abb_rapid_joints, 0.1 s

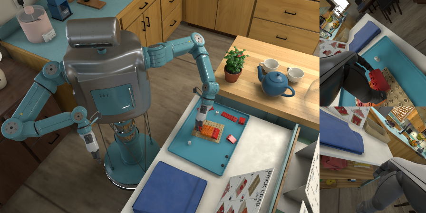R joints 71 45 -90 144 -151 92 -93, 352 -122 983, 0 0 -100, 99 16 0, 54, tips 15 0 124, 16 95 125, 6 43 74. L joints -61 49 41 121 87 -45 -47, 235 430 884, 0 0 -100, -83 55 0, 38, tips 16 -11 124, 16 -84 125, 6 -45 63. Torso joints 366. Base. Camera 1050 115 2130, -62 8 -78, 19 98 -6
T_ROB_R: MoveAbsJ [70.8,45.0,-89.5,143.9,-150.6,92.4,-93.1], vmax, fine, tool0;
T_ROB_R: g_MoveTo 54.3;
T_ROB_R: Set_thumb [15.3,-0.3,124.1];
T_ROB_R: Set_index [15.6,94.5,125.0];
T_ROB_R: Set_middle [6.2,43.4,74.4];
T_ROB_L: MoveAbsJ [-61.0,49.0,41.0,121.1,86.8,-44.6,-46.6], vmax, fine, tool0;
T_ROB_L: g_MoveTo 38.4;
T_ROB_L: Set_thumb [15.5,-10.9,124.4];
T_ROB_L: Set_index [15.5,-83.9,125.4];
T_ROB_L: Set_middle [6.4,-44.8,62.8];
Set_torso [365.6];
Set_base [0.0,0.0,0.0];

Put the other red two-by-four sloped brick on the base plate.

T_ROB_R: MoveAbsJ [70.6,45.0,-89.7,143.8,-150.9,92.2,-93.1], vmax, fine, tool0;
T_ROB_R: g_MoveTo 55.0;
T_ROB_R: Set_thumb [15.3,-0.5,124.0];
T_ROB_R: Set_index [15.6,95.0,125.0];
T_ROB_R: Set_middle [6.2,43.4,74.2];
T_ROB_L: MoveAbsJ [-58.5,47.9,39.0,120.0,85.7,-45.5,-47.4], vmax, fine, tool0;
T_ROB_L: g_MoveTo 23.2;
T_ROB_L: Set_thumb [16.6,-26.5,123.3];
T_ROB_L: Set_index [16.0,-67.5,123.4];
T_ROB_L: Set_middle [6.4,-44.8,62.7];
Set_torso [366.8];
